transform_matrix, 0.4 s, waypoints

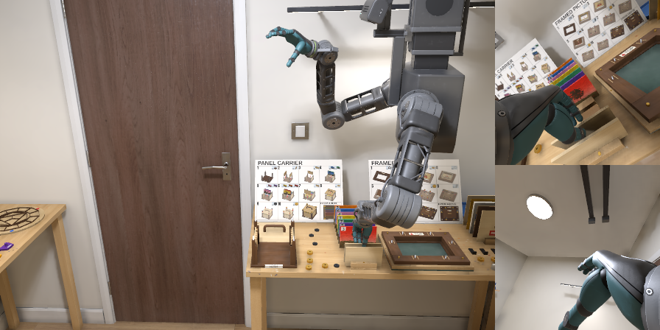R 503 91 834, 53 77 -34, 48 6 88, 96, tips 15 -12 123, 21 106 124, 4 106 125, -13 107 122. L 178 88 93, 1 0 -100, -17 99 -1, 12, tips 15 -33 125, 21 -61 125, 4 -60 125, -12 -61 122. Base. Camera 241 1653 992, 23 -91 -35, -97 -24 -3
right matrix: -0.699 0.478 0.532 0.503 0.630 0.060 0.774 0.091 0.338 0.876 -0.343 0.834; gripper: 0.096; thumb: 0.015 -0.012 0.123; index: 0.021 0.106 0.124; middle: 0.004 0.106 0.125; ring: -0.013 0.107 0.122
left matrix: -0.985 -0.172 0.010 0.178 -0.172 0.985 -0.005 0.088 -0.009 -0.006 -1.000 0.093; gripper: 0.012; thumb: 0.015 -0.033 0.125; index: 0.021 -0.061 0.125; middle: 0.004 -0.060 0.125; ring: -0.012 -0.061 0.122
base: 0.000 0.000 0.000

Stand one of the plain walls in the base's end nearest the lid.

right matrix: -0.699 0.478 0.532 0.503 0.630 0.060 0.774 0.092 0.338 0.876 -0.343 0.834
left matrix: -0.985 -0.172 0.010 0.179 -0.172 0.985 -0.005 0.088 -0.009 -0.006 -1.000 0.094; gripper: 0.001; thumb: 0.015 -0.040 0.125; index: 0.021 -0.057 0.125; middle: 0.004 -0.054 0.125; ring: -0.013 -0.055 0.122
